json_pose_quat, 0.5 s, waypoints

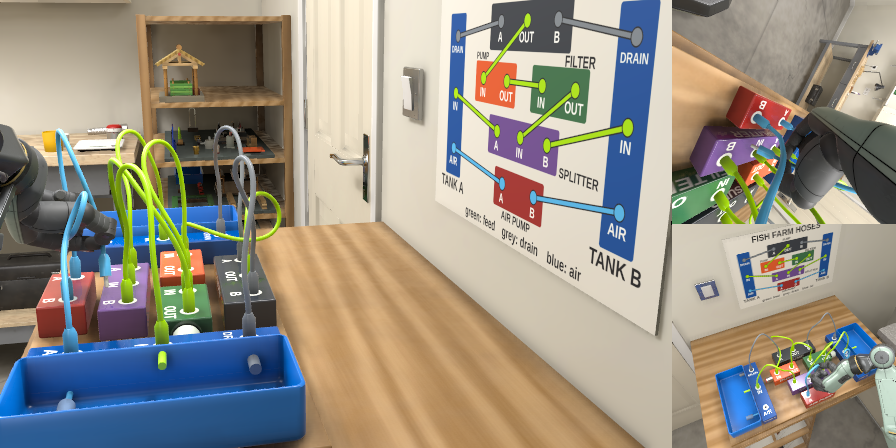R 552 92 120, 82 37 -45, -55 75 -38, 0, tips 22 46 129, 25 63 131, 8 53 77, -13 50 69. Base. Camera 635 -834 371, 22 94 -25, 97 -23 0
{"arm": {"position": [0.552, 0.092, 0.120], "rotation": [0.525, -0.357, 0.772, -0.005], "gripper": 0.000, "thumb": [0.022, 0.046, 0.129], "index": [0.025, 0.063, 0.131], "middle": [0.008, 0.053, 0.077], "ring": [-0.013, 0.050, 0.069]}, "base": [0.000, 0.000, 0.000]}

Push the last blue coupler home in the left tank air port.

{"arm": {"position": [0.550, 0.093, 0.138], "rotation": [0.550, -0.277, 0.787, 0.043], "thumb": [0.026, 0.070, 0.113], "index": [0.030, 0.041, 0.114], "ring": [-0.013, 0.051, 0.068]}, "base": [0.001, 0.000, 0.000]}
